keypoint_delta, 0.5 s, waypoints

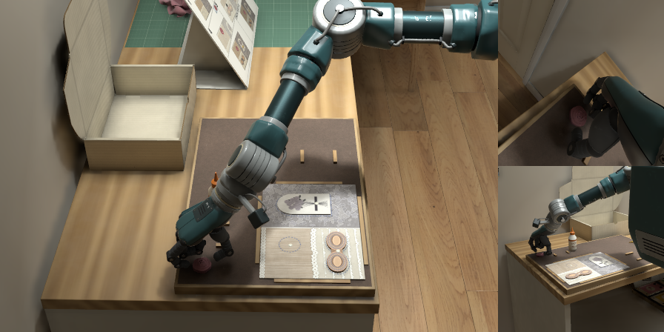R -113 1024 968, 0 100 1, -96 0 -28, 28, tips 16 17 107, 16 77 108, 6 43 74, -10 40 66, -22 40 59. Base. Camera 1833, -2 63 77, 100 3 0

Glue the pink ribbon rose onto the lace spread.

R501516500496499499505499501t499500499m500500500r500500500l500500500 B500500500
